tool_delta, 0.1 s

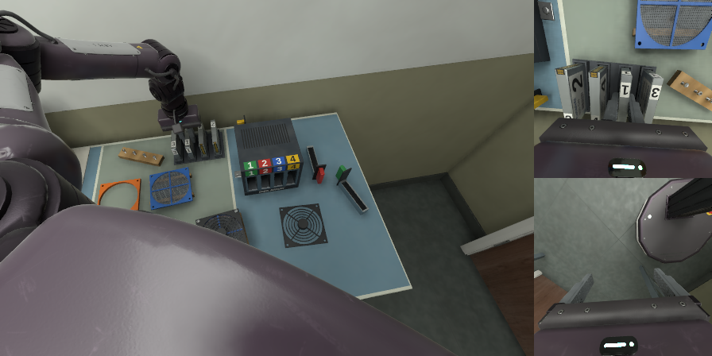R 329 732 -233, 0 100 0, -88 0 48, 110. L -252 648 520, 0 100 0, -98 0 -18, 16. Base. Head 29 60. Camera 1502, 0 87 50, 100 0 0

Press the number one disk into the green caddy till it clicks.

R500500500500500500500 L500500500500500500485 B500500500
